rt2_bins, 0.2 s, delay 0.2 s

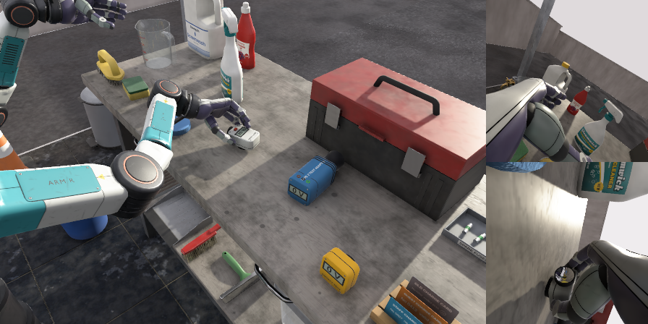R 697 -35 930, 28 -77 -57, 94 34 1, 47, tips 14 14 122, 21 76 123, 4 76 124, -13 69 119, -27 70 108. L 554 295 1189, 69 -62 -38, -67 -74 -2, 93, tips 15 10 122, 21 -103 119, 4 -105 123, -13 -106 119, -28 -102 98. Camera 194 -696 1553, 47 59 -66, 78 -62 -1

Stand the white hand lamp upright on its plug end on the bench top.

0 128 128 129 128 128 128 124 128 119 130 128 133 128 129 133 129 128 130 128 128 128 128 128 128 128 128 128 128 0 128 128 128 128 128 128 128 128 128 128 128 128 128 128 128
